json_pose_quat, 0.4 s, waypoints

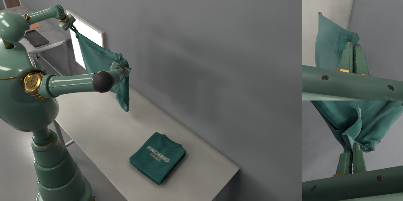R 549 -191 625, 71 62 -33, -52 78 36, 4. L 549 379 621, 53 0 -85, 85 0 53, 3. Base. Camera -224 -1188 1496, 53 51 -68, 72 -69 5
{"right": {"position": [0.549, -0.191, 0.625], "rotation": [0.494, -0.134, 0.803, 0.304], "gripper": 0.004}, "left": {"position": [0.549, 0.379, 0.621], "rotation": [0.193, 0.681, 0.679, 0.194], "gripper": 0.003}, "base": [0.000, 0.000, 0.000]}

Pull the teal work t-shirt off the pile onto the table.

{"right": {"position": [0.549, -0.192, 0.626], "rotation": [0.495, -0.134, 0.803, 0.303], "gripper": 0.002}, "left": {"rotation": [0.192, 0.680, 0.680, 0.195], "gripper": 0.001}}
